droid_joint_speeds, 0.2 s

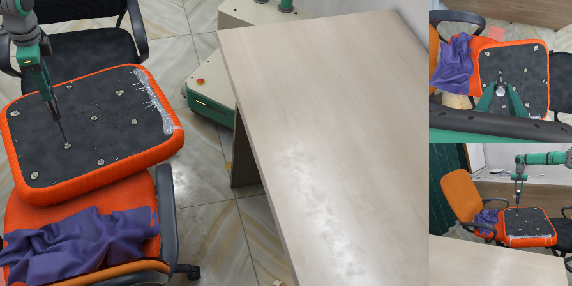R joints 22 83 -91 41 86 -82 63, 861 -34 872, 4 0 -100, -69 -73 -3, 35. Camera 1284 775 1684, -51 -33 -79, -55 83 1

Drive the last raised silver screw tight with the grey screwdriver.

[-0.01, 0.01, -0.04, -0.02, 0.03, -0.01, -2.22, 0.80]
